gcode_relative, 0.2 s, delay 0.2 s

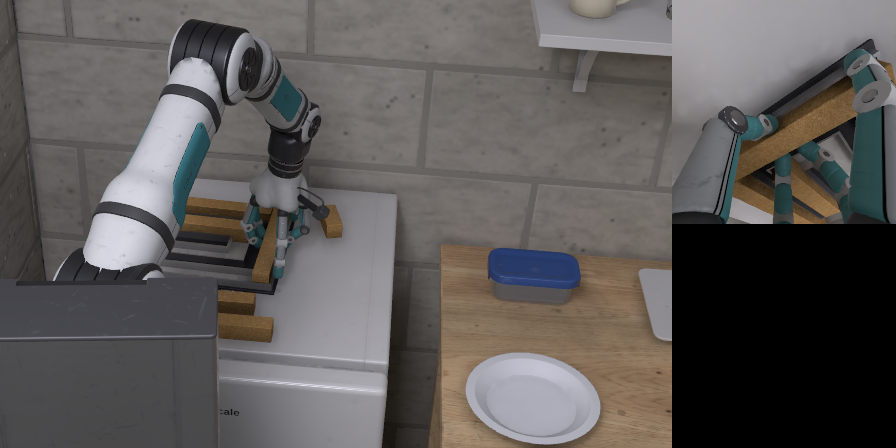R 653 -212 885, 4 15 -99, 19 97 15, 30, tips 0 -24 146, 89 -29 144, 14 18 146, -14 17 146, -89 -29 145. Base. Camera -1000 -148 2016, 83 -9 -55, -8 -100 5

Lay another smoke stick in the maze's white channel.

G91 G1 X0.0 Y0.0 Z0.0 A0.0 B0.0 C0.0 S32.0
M100 (middle) 0.3 1.0 0.2
